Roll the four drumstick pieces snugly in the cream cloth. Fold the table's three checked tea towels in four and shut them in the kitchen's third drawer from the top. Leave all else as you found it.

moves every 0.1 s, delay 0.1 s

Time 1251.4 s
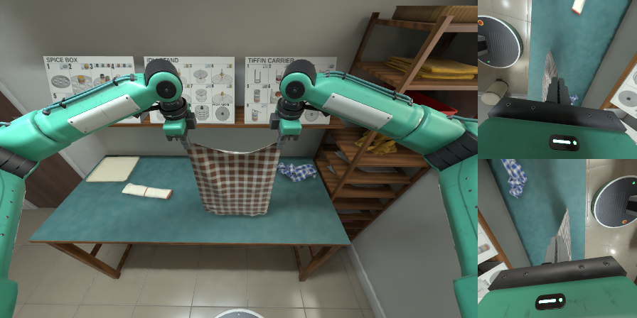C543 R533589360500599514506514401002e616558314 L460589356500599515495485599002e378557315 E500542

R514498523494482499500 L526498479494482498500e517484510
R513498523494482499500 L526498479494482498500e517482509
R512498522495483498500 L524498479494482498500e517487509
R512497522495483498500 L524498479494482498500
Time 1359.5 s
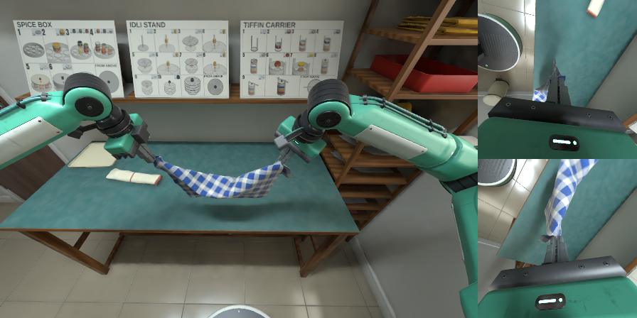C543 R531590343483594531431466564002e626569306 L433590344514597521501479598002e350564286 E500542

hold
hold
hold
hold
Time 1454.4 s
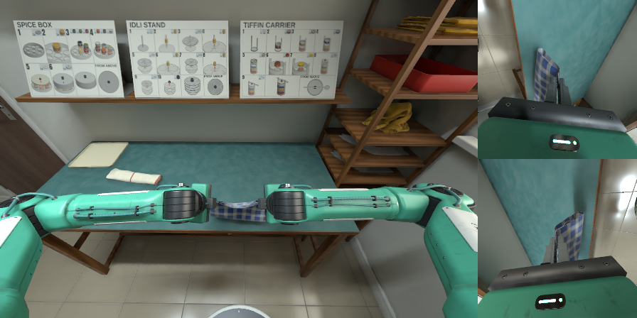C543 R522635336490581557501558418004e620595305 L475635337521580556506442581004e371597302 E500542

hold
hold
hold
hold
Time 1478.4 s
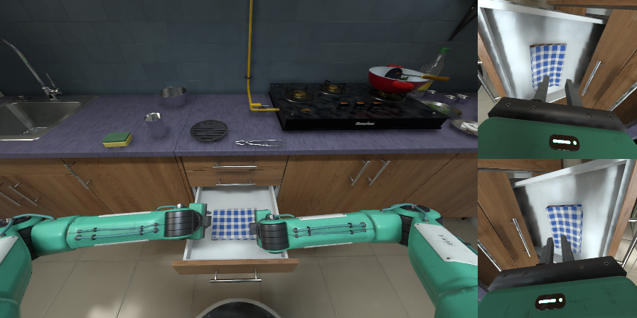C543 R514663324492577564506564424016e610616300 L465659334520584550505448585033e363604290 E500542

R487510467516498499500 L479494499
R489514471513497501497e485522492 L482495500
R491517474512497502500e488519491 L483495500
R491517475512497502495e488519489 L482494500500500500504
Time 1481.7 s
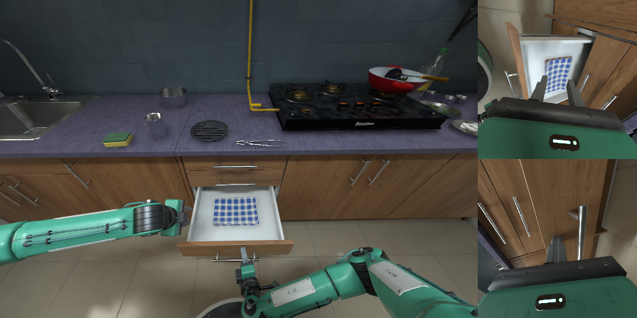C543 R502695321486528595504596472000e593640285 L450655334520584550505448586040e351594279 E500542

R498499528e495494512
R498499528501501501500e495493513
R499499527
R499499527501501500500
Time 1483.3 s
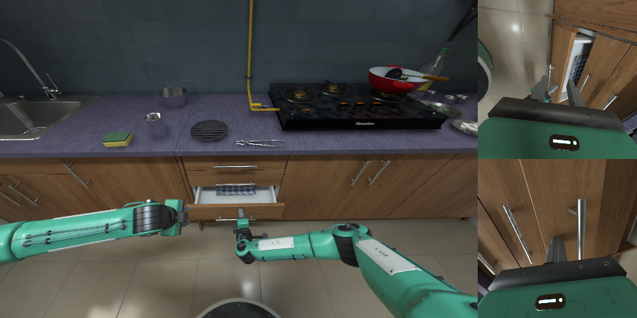C543 R500695367492524597502597477000e583633299 L450655334520584550505448586040e351594279 E500542

R499498526501501501500e489496507
R499498526
R499498526501501500500
R499498526
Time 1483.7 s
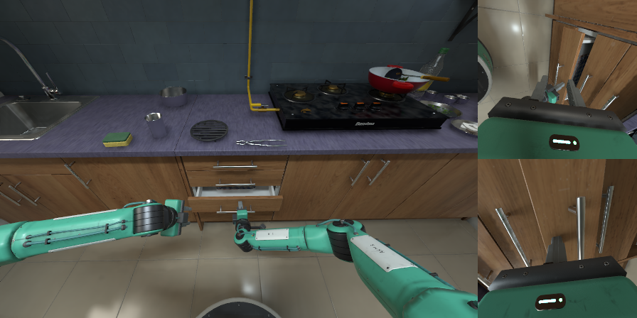C543 R500695378494523597502597477000e579631302 L450655334520584550505448586040e351594279 E500542

R499498525501501500500
R499498520
R499499514
R500499512
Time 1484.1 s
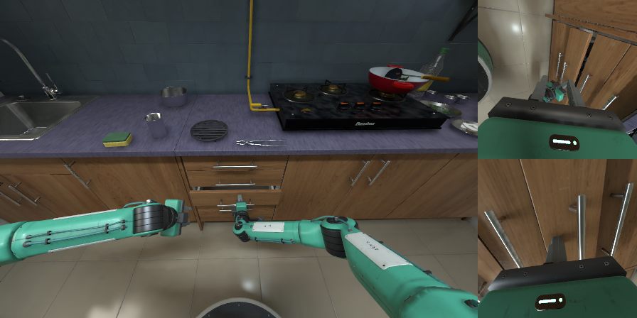C543 R500695386495522597501598478000e575631303 L450655334520584550505448586040e351594279 E500542

R500499512
R500499512e493496506
R500499511e493496505
R500499507e495498503
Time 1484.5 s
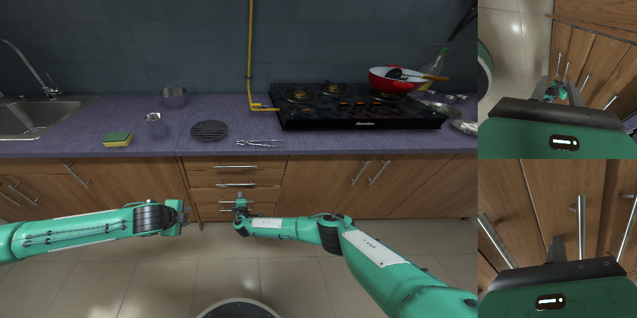C543 R500695392494522597501598478000e572629305 L450655334520584550505448586040e351594279 E500542

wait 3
R501499499
hold
R501499499
R501499499
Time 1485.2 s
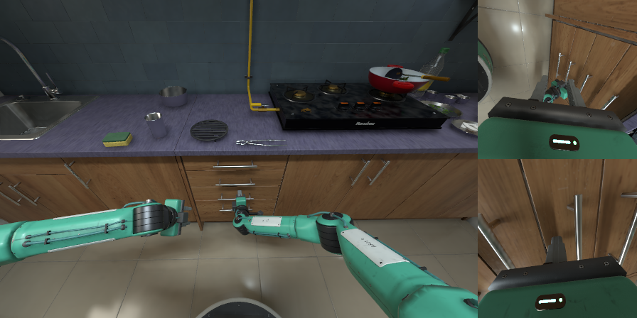C543 R500695392494522597501598478000e572629305 L450655334520584550505448586040e351594279 E500542

hold
R501499499
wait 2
R502497490499500500510
R503495481499500500508
R503494477499500500500
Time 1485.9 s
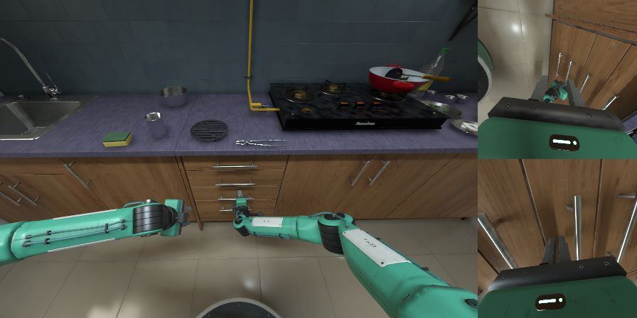C543 R500694388494523597502597477006e575629305 L450655334520584550505448586040e352594279 E500542

R502494478498500500504
R503494478
R504493477498500500510e514498498
R511487472494500500500e525492499
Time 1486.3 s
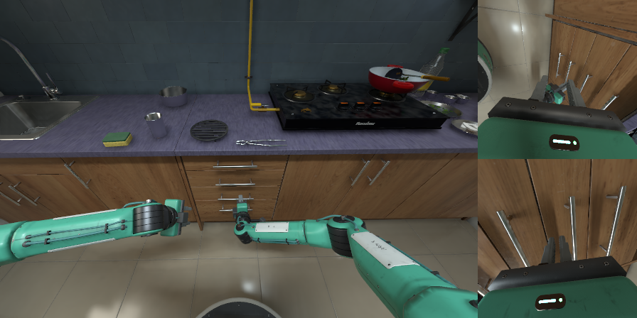C543 R501692379494526596502597474020e581629303 L450655334520584550505448586040e351594279 E500542

R518481468490499499510e538486499
R523477465487498499500e543483498
R523477465487498499510e541481497
R523476464487499499500e537481496
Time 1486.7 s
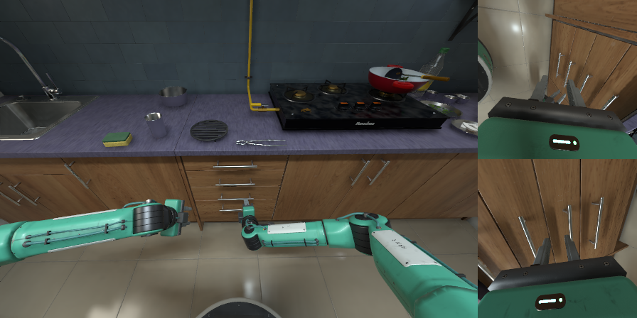C543 R509683365493542591503591458040e598623302 L450655334520584550505448586040e351594279 E500542

R523476466487499499505e535480496 L501500500501500500505
R523476471486499499500
R524476476486499498505 L500499499500500500509
R524476479486500498500
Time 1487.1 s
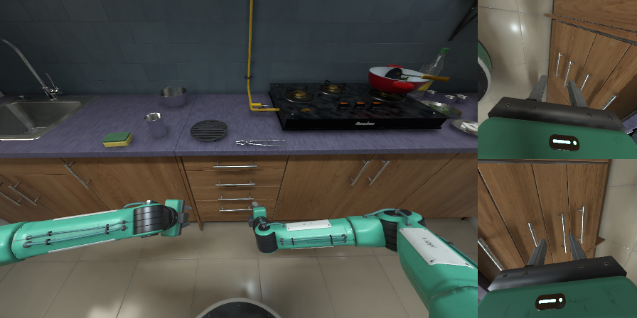C543 R520672351492561579506579439050e612614300 L450655334520584550505448585050e351594279 E500542

R525476480487500499505 L500499499500500500505
R524476480486500499500
R525475480486500498505 L501499499500500500505
R524475479486499498500e524470495
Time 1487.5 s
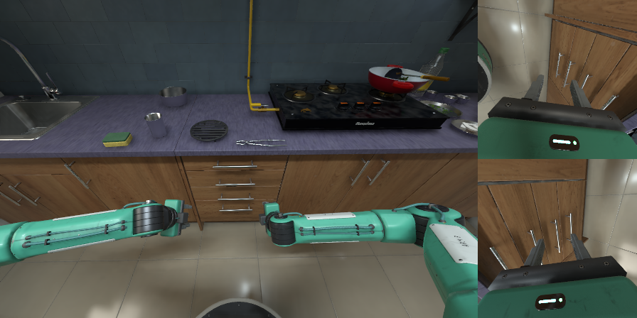C543 R529663343493574567508567426060e623603297 L450655334520584550505448585060e351594279 E500542

R523477481487499499500e522471494
R514486488492500500500
R505495495
hold
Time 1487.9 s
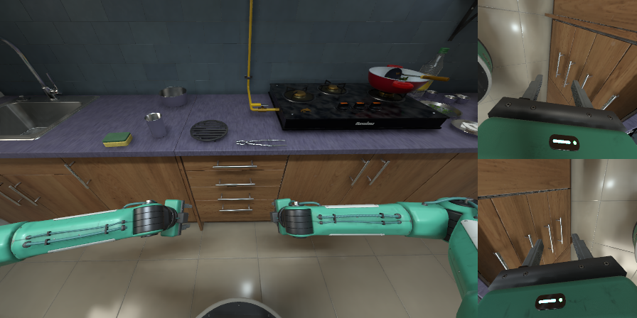C543 R535657338493582557509558419060e629596295 L450655334520584550505448585060e351594279 E500542

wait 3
R500499500
R500500501
hold
hold
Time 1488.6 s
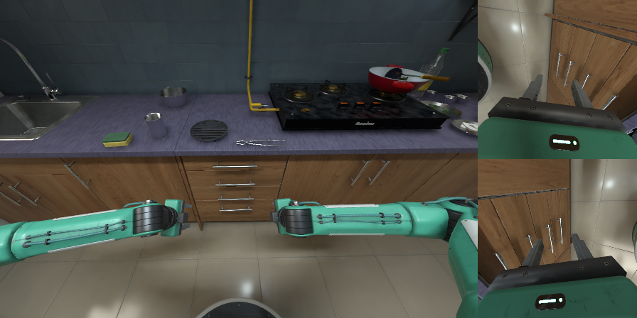C543 R535657338493582557509558419060e629596295 L450655334520584550505448585060e351594279 E500542

hold
hold
hold
hold
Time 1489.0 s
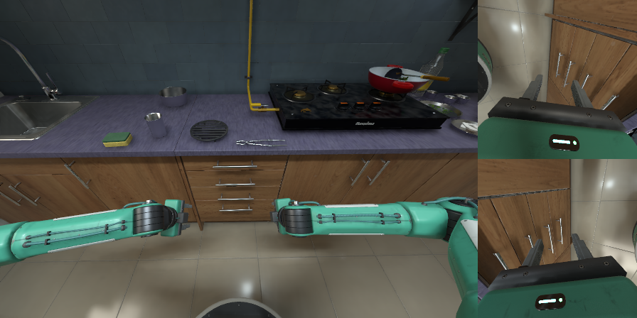C543 R535657338493582557509558419060e629596295 L450655334520584550505448585060e351594279 E500542

hold
hold
hold
hold
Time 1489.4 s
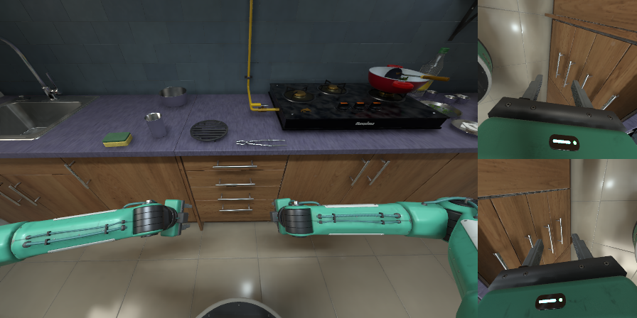C543 R535657338493582557509558419060e629596295 L450655334520584550505448585060e351594279 E500542

done
